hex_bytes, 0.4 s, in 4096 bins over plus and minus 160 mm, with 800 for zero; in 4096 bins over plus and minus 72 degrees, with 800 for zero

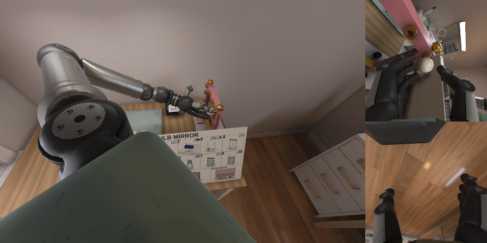R 263 1115 -313, 8 99 -9, 73 1 69, 126, tips 0 -79 143, 23 77 145, 0 78 144, -23 78 145. L 119 508 441, 94 26 -24, 11 -86 -50, 46, tips 0 32 145, 23 -29 147, 0 -32 146, -23 -22 146. Base. Head 49 53. Camera 1527, 0 80 60, 100 0 0

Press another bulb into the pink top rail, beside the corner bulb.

8008008008008008000008008008008008008008008008008008008007FF807800800800800A8C8007F17FD8008008008008258028007F2800800800800800800
